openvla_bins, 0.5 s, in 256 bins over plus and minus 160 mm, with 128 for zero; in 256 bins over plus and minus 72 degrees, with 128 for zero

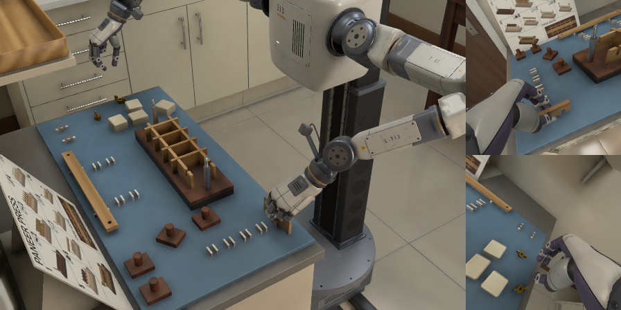R -381 -279 1683, 3 79 61, -86 34 -39, 20, tips 15 29 125, 24 64 126, 7 64 125, -10 40 66, -22 39 59. L 109 132 1310, -15 58 80, 86 -33 39, 4, tips 15 -37 124, 24 -56 125, 7 -56 126, -9 -40 61, -20 -39 55. Base. Camera 1758, -3 -80 -60

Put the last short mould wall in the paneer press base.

128 128 128 128 128 128 53 128 128 128 128 128 128 128 128 128 128 128 128 128 128 128 88 71 117 122 159 150 0 128 128 128 128 128 128 128 128 128 127 128 125 127 127 126 128 128 128
